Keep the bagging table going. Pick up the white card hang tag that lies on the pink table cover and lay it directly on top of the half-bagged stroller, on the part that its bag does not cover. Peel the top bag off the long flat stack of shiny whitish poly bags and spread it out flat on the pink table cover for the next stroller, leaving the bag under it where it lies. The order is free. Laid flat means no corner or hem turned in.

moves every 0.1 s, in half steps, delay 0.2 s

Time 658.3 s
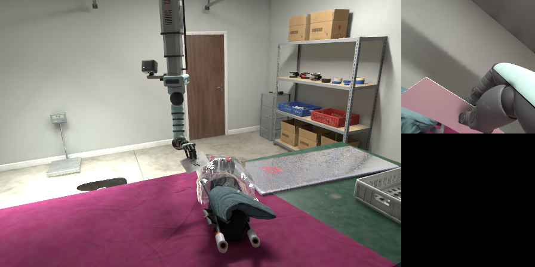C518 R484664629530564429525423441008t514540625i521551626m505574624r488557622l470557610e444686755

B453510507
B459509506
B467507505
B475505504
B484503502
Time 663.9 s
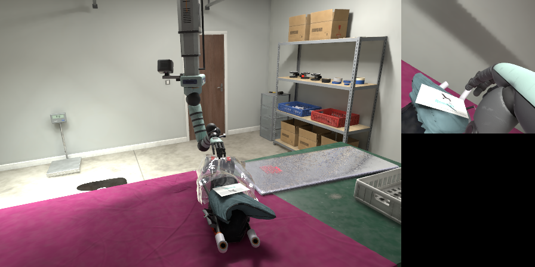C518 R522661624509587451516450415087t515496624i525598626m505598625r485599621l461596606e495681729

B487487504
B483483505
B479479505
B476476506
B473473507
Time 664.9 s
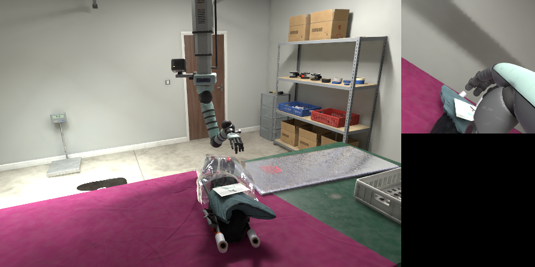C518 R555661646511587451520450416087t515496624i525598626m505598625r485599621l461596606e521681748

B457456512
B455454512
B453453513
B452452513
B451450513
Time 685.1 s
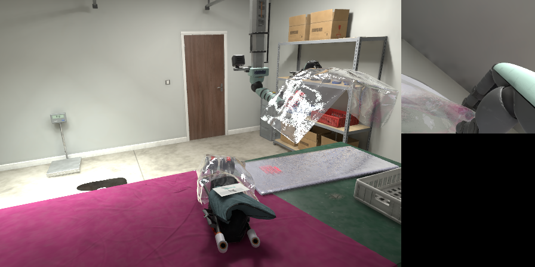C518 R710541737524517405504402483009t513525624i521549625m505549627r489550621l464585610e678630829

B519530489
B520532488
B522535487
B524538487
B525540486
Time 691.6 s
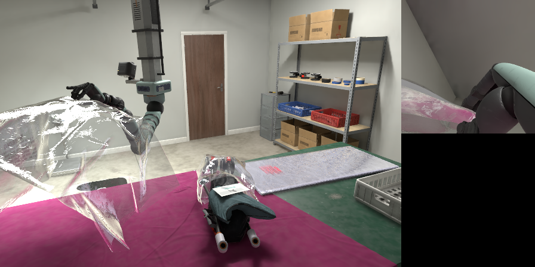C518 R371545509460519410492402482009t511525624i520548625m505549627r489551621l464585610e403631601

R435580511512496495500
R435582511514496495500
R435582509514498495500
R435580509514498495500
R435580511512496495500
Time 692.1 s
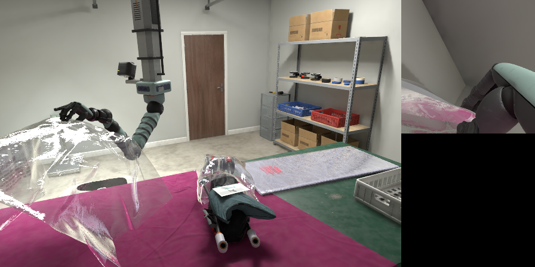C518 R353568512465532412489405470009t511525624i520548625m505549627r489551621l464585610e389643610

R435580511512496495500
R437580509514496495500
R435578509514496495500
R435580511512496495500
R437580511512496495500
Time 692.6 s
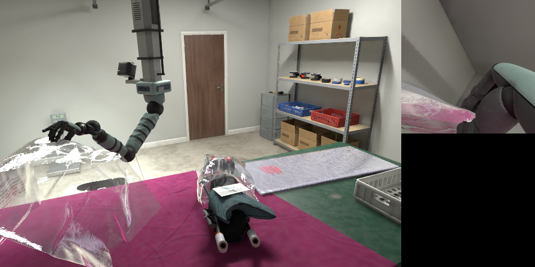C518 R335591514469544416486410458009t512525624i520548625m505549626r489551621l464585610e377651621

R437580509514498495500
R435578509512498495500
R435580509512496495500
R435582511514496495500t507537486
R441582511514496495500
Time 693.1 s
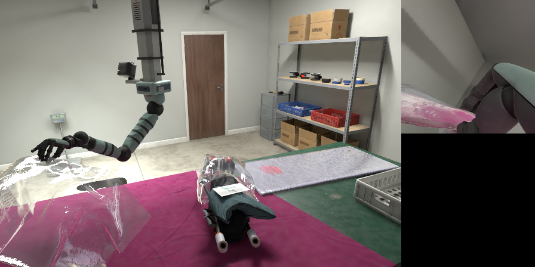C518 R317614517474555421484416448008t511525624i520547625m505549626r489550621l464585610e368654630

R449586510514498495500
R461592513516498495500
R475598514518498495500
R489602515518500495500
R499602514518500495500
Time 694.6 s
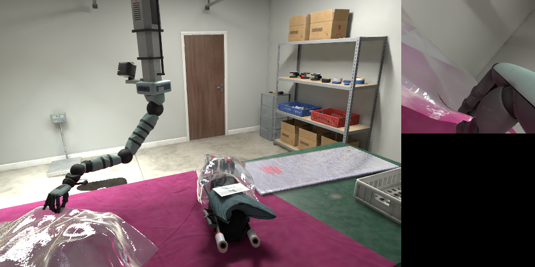C518 R307694537488590459475457413007t512525624i520547624m505548626r489548620l464585610e366663644

R511574539522500494500
R509562533518500495500
R508554529516500495500
R510552529516502495500
R508552527516502495500
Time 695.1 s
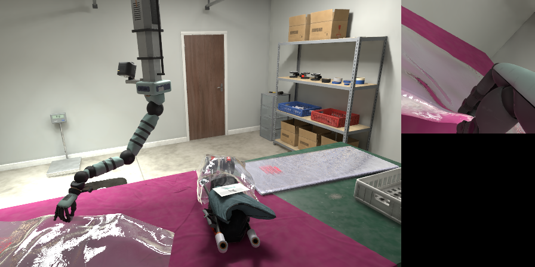C518 R310715548493597477473476407007t512525624i520547624m505548626r489549620l464585610e368667647

R508552527516500495500
R508550527516500497500
R510550529516500497500
R512552529516500495500
R506548528516500495500
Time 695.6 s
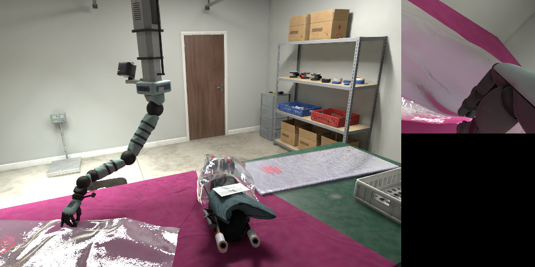C518 R312730556497600491472491404007t512525624i520546624m505547625r489548620l464585610e370668648

R503530518512500497500
hold
hold
hold
hold
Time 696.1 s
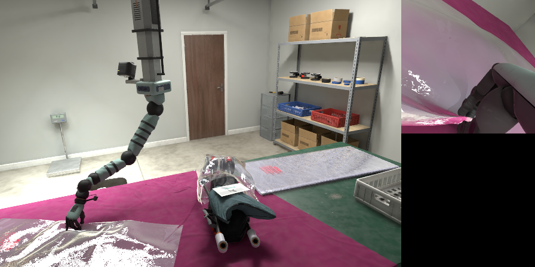C518 R314738561499600500472500404007t511525624i520546624m505547625r489548620l464585610e370668648

R500500502t507537487i499483492m500490495r500500501
Rt505524494i500498499m500503500r499511503l499503499
Rt504497500i502526504m500528502r498525504l499506498
R502500502t504477500i504545502m500539501r496542501l498508497
R502500504t503471500i504544499m500541499
Rt501474499i503533495m500528497
R500500502t500490499i501512498m500512498r499508499
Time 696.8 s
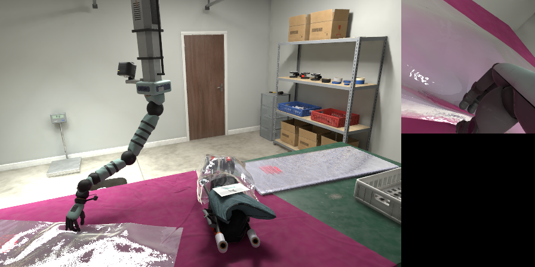C518 R314738562500600500472500404032t514522625i522567628m505569627r487572624l463588609e370668648

R500498502t500498500i500501500
Rt500502500m500499500
R500500504
Rt500501500i500499500
R500500504
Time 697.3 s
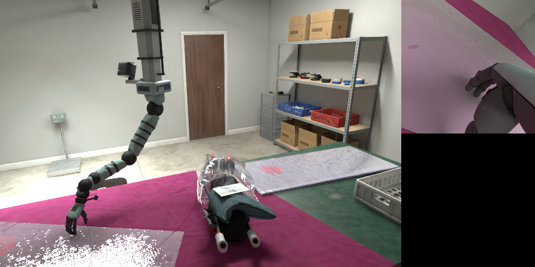C518 R314738563500600500472500404082t515499624i525595625m505595625r485594622l463589609e370669649

R502498502
R502498502
hold
R500496504
R500480506
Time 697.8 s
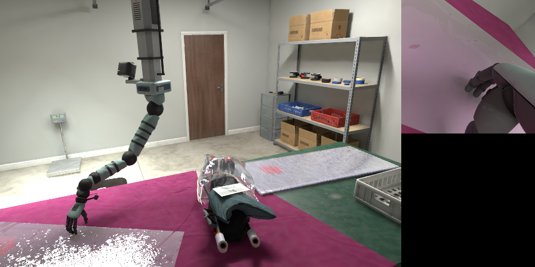C518 R314737563500600500472500404080t515500624i525594625m505595625r485594622l463589609e371670649

R503460510498500500500
R503438512494504502500
R505428516492510505500
R505432516487514509500
R505442514481518512500
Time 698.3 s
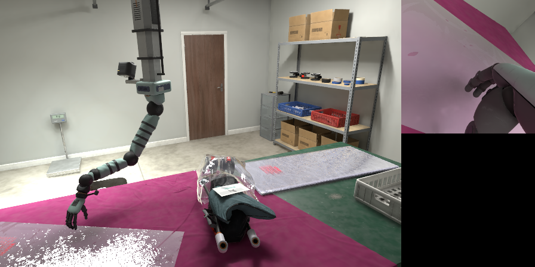C518 R315729565499600498471498404080t515500624i525594625m505595625r485594622l463589609e373672653

R507448513477522512500
R507450511477522514500
R505452512477520514500
R505452512477520514500
R505452512479522514500
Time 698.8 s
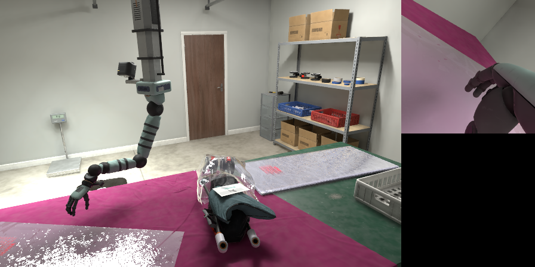C518 R316712568486597482456477413080t515500624i525594625m505595625r485594622l463589609e385681662

R507452509479522514500
R505452510477522514500
R505454512479522514500
R505460510481518512500
R504468506485514511500
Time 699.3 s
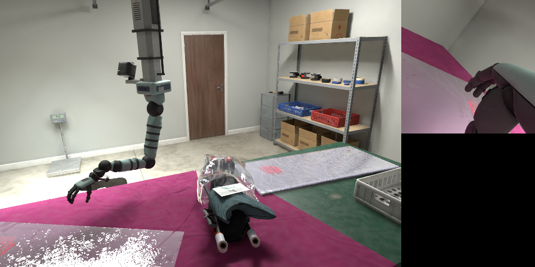C518 R317698571469589466444454431080t515500624i525594625m505595625r485594622l463589609e398686669

R500482504493510507500
hold
hold
hold
hold
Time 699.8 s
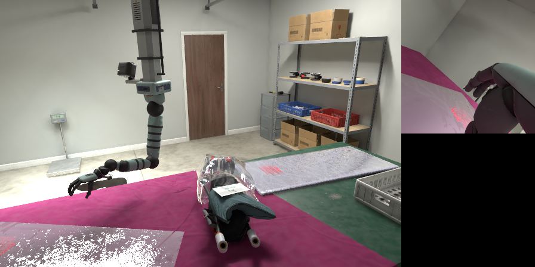C518 R317690572459582461441443443080t515500624i525594625m505595625r485594622l463589609e403687672

hold
hold
hold
hold
hold
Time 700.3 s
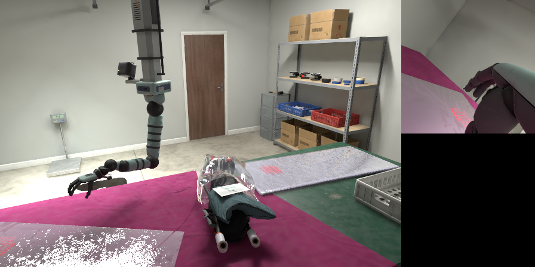C518 R317691572459582461441443443080t515500624i525594625m505595625r485594622l463589609e403687672

hold
hold
hold
hold
hold
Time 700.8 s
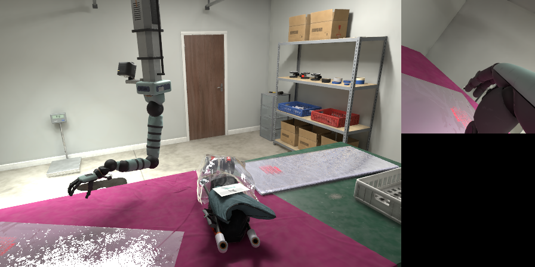C518 R317691572459582461441443443080t515500624i525594625m505595625r485594622l463589609e402687671

done
